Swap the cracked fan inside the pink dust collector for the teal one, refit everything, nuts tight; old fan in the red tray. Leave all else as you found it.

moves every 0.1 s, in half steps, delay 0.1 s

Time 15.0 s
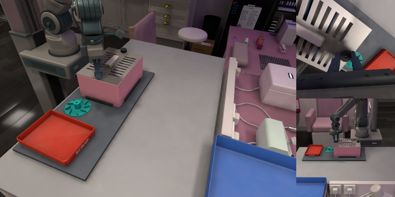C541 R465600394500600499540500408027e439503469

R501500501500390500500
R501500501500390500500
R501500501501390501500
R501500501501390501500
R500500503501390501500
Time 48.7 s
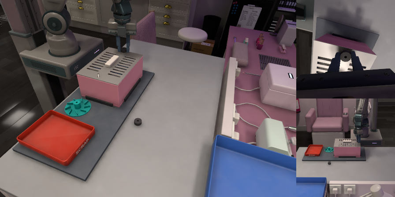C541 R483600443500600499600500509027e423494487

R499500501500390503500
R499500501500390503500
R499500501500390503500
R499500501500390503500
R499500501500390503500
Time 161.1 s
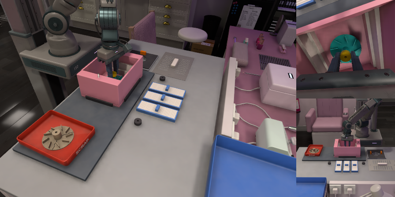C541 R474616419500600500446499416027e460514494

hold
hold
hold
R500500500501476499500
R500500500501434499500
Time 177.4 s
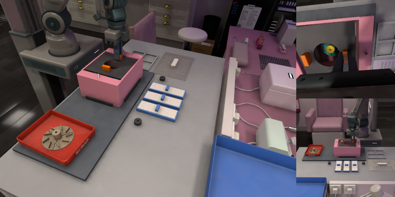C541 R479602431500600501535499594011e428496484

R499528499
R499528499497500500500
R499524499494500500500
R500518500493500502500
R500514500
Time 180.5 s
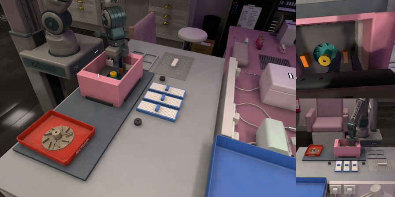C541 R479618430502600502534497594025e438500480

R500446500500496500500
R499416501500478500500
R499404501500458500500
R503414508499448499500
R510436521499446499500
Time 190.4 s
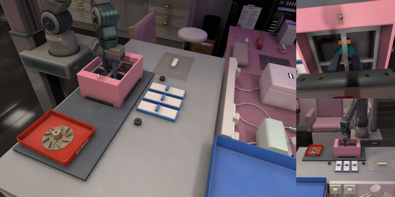C541 R473612414500600500406500535028e433499471

R500450500
R500426500
R506420500
R525438499
R547464500
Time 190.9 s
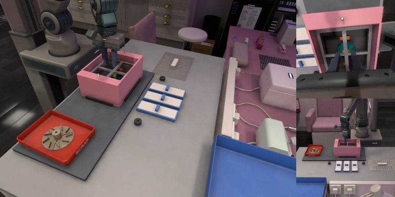C541 R473599414500600500406500535028e427496475

R579486501
R600496502e569528494
R613502500e579536492
R613506500e576540490
R605520500e572542486
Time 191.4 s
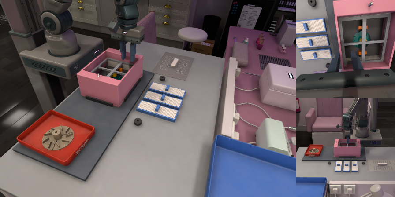C541 R494594415499600500406499535028e439501474

R593540501500498497500e572546486
R588560501
R585570501
R583574499
R579570501
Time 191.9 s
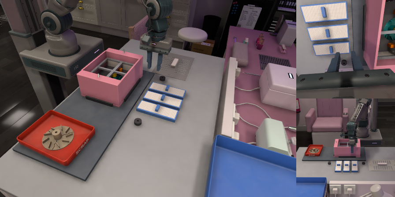C541 R521607415500600500406500534028e461518468

R564556500
R544538500
R523520499
hold
hold
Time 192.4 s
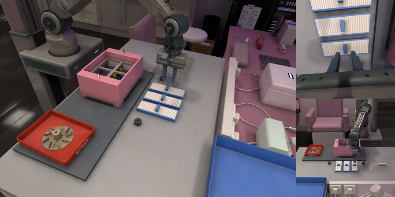C541 R533618415500600500406500534028e469527466

hold
hold
R500516500
R499532499
R499540499
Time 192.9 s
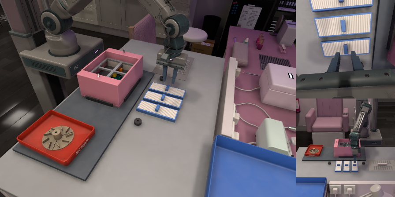C541 R533619415501600500406501534028e469527466

R500534500
R499528501
R500522500
R500512500
hold
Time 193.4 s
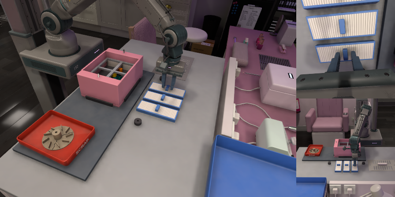C541 R533627415500600500406500534028e471530465

hold
R499500499500500500472
hold
hold
R500500500
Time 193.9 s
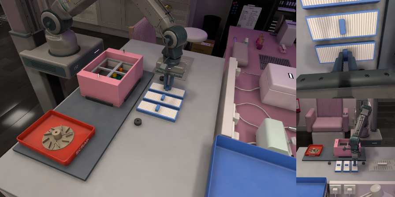C541 R533628415501600500406501534011e471531464

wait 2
R500478500
R499452501e492484512
R493424502
R486408506
R473398508
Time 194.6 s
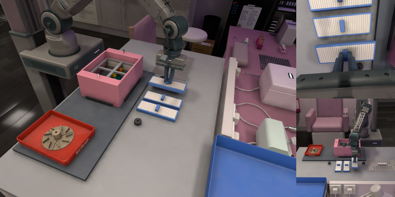C541 R532617415501600500406501534011e469527466

R464398512
R461402512
R461410512
R452436515
R441462518e453458527
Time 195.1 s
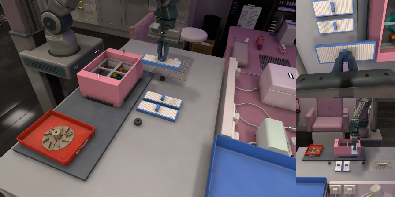C541 R523592418501600500406501534011e457513471

R421482525
R407492531
R396496534
R396498534
R399498534
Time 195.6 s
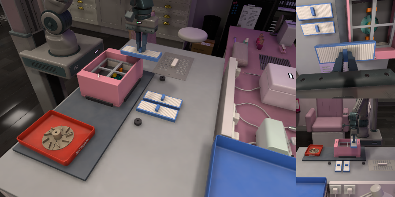C541 R500588425501600500406501534011e439501478

R403500532
R420506526
R441516518
R469528509
R487534505
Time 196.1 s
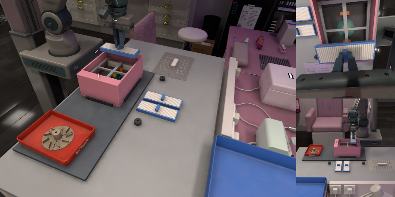C541 R480591432501600500406501534011e419493482

R497524500
R500508500
hold
hold
R501504499502500504500
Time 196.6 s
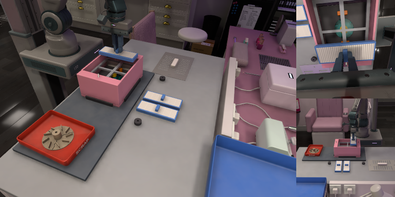C541 R479595432501600500406500534011e420493481

R500508497502500507500
R500512497503502506500
R500510500
R501506499500500500500
R503506500
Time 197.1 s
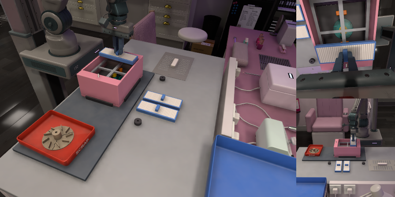C541 R479597432497600502406497535011e423494481

R501506499499500499500
R500506500498500496500
R497504500498500496500
R497504500498500496500
hold
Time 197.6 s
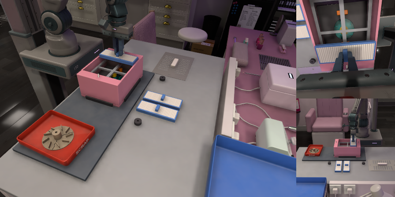C541 R479598432499600500406499535011e423494481

R500500500
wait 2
R501510501
R502522504
R500528506
R500526506
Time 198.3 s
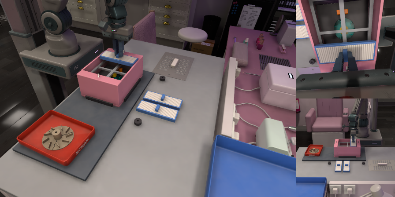C541 R480601432500600500406500535011e423494480

R500520503
R501514501
hold
hold
hold
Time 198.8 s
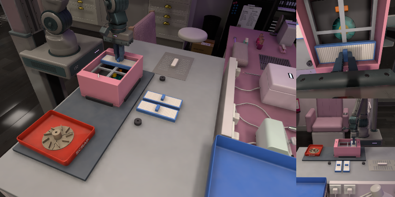C541 R480605433500600500406500535011e426495480

R500502500500500500518
hold
hold
hold
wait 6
R500476500
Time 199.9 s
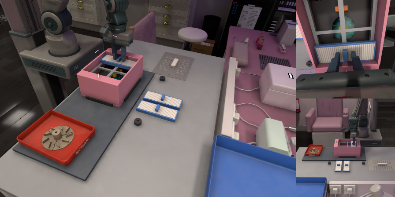C541 R480606433500600500406500535029e426495480

R501454499
R505444491
R515452481
R533470460e534510494
R549488439
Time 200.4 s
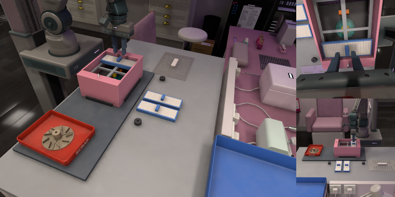C541 R481596431501600500406501535029e422494481

R565500423
R569502416
R570502415
R567508418
R562528424
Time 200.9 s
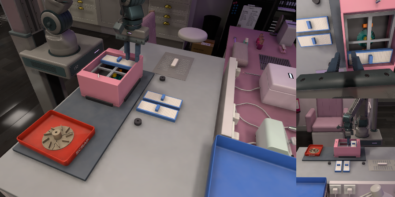C541 R497594412500600500406500535029e441503472

R556548429
R555562434e567570447
R556568435
R554570435
R549566439
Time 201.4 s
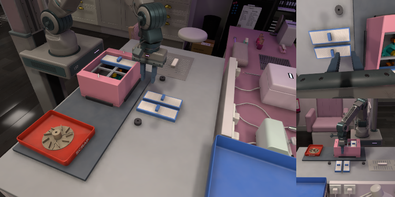C541 R512606394500600500406500535029e459520458

R540552452
R529536467
R514518483
hold
hold
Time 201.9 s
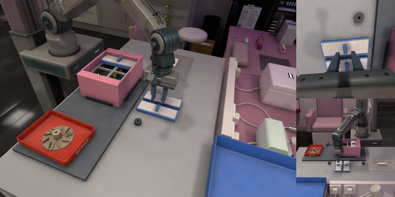C541 R521618383500600500406500535029e466535447

hold
R500516500
R500532500
R500540500
R500534500
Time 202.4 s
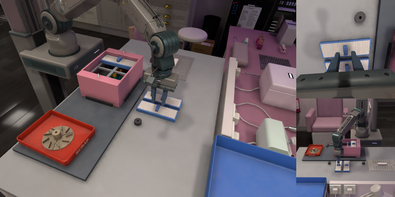C541 R521621383500600500406500535029e467536447

R500526500
R500520500
R500514500
hold
hold
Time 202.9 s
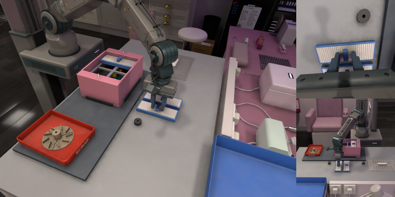C541 R521628383500600500406500535029e468539446

R500498500500500500471
hold
hold
hold
hold
hold
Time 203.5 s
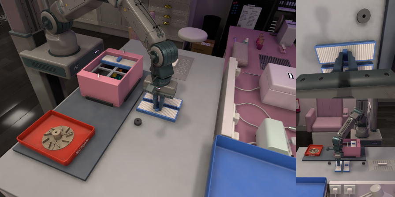C541 R522628383500600500406500535011e468539446

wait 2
R500478500
R497452500
R492424503e488468516
R485408507
R476400513
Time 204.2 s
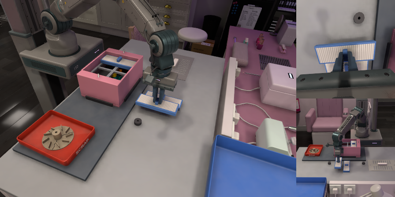C541 R520617383500600500406500535011e466535447

R466398515
R462402516
R464410518
R455436521
R444460524e464452535
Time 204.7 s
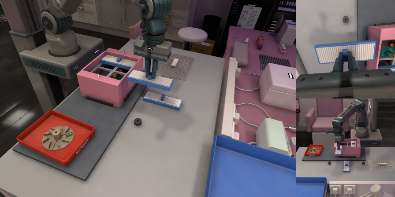C541 R512592387501600500406501535011e457521454

R424482533
R410492542
R401498543
R402498545
R403498543
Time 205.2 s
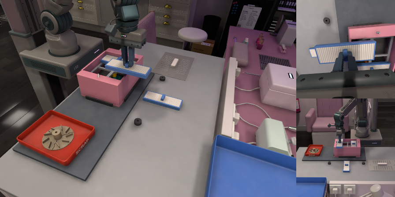C541 R490589397501600500406501535011e443506464

R408498542
R423506534
R444516527
R469528515
R487532505
